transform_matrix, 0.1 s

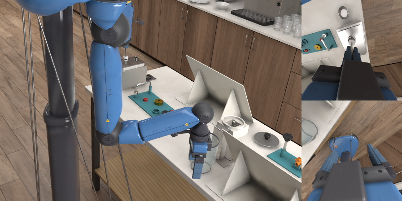R 390 -214 193, 0 0 -100, 0 -100 0, 94. L 105 774 251, 0 0 -100, -13 99 0, 9. Base. Camera 151 -1296 1067, 5 87 -49, 100 -2 6
right matrix: 1.000 0.003 0.003 0.390 0.003 -1.000 0.001 -0.214 0.003 -0.001 -1.000 0.193; gripper: 0.094
left matrix: -0.991 -0.131 0.000 0.105 -0.131 0.991 0.000 0.774 0.000 0.000 -1.000 0.251; gripper: 0.009
base: 0.000 0.000 0.000

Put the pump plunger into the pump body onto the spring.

left matrix: -0.991 -0.131 0.000 0.105 -0.131 0.991 0.001 0.774 0.000 0.001 -1.000 0.235; gripper: 0.000
